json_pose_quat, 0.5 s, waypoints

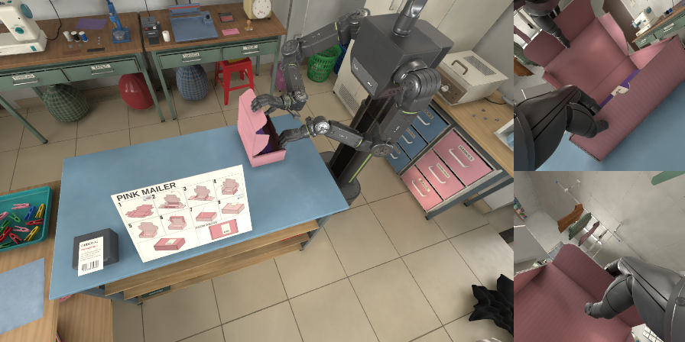R 603 13 1058, 87 6 -48, 48 4 88, 38, tips 12 14 105, 18 65 105, 4 65 105, -11 65 102, -24 67 92. L 487 61 879, 42 -7 -90, -89 12 -43, 0, tips 13 -34 104, 17 -45 105, 3 -43 105, -11 -42 102, -24 -44 91. Base. Camera 870 713 1777, -21 -50 -84, -95 30 6
{"right": {"position": [0.603, 0.013, 1.058], "rotation": [0.349, 0.586, 0.630, 0.371], "gripper": 0.038, "thumb": [0.012, 0.014, 0.105], "index": [0.018, 0.065, 0.105], "middle": [0.004, 0.065, 0.105], "ring": [-0.011, 0.065, 0.102], "little": [-0.024, 0.067, 0.092]}, "left": {"position": [0.487, 0.061, 0.879], "rotation": [0.142, -0.640, 0.736, -0.168], "gripper": 0.000, "thumb": [0.013, -0.034, 0.104], "index": [0.017, -0.045, 0.105], "middle": [0.003, -0.043, 0.105], "ring": [-0.011, -0.042, 0.102], "little": [-0.024, -0.044, 0.091]}, "base": [0.000, 0.000, 0.000]}

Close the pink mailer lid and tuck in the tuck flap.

{"right": {"position": [0.605, 0.015, 1.110], "rotation": [0.236, 0.637, 0.689, 0.253], "thumb": [0.012, 0.014, 0.104], "ring": [-0.011, 0.066, 0.102], "little": [-0.023, 0.066, 0.092]}, "left": {"position": [0.488, 0.062, 0.873], "rotation": [0.141, -0.642, 0.735, -0.166], "thumb": [0.013, -0.052, 0.097], "index": [0.017, -0.035, 0.101], "middle": [0.004, -0.035, 0.102], "ring": [-0.009, -0.035, 0.099], "little": [-0.023, -0.042, 0.091]}}
